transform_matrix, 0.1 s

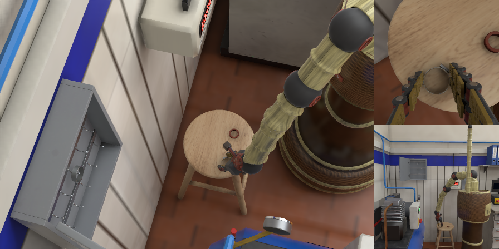R 589 -47 477, 11 -41 -91, -97 -25 -1, 46. Camera 948 515 2594, -13 -34 -93, -86 50 -6
matrix: 0.224 -0.968 0.111 0.589 -0.880 -0.249 -0.405 -0.047 0.420 -0.007 -0.907 0.477; gripper: 0.046

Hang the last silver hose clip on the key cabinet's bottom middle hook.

matrix: 0.224 -0.968 0.109 0.589 -0.879 -0.249 -0.406 -0.047 0.421 -0.005 -0.907 0.486; gripper: 0.036
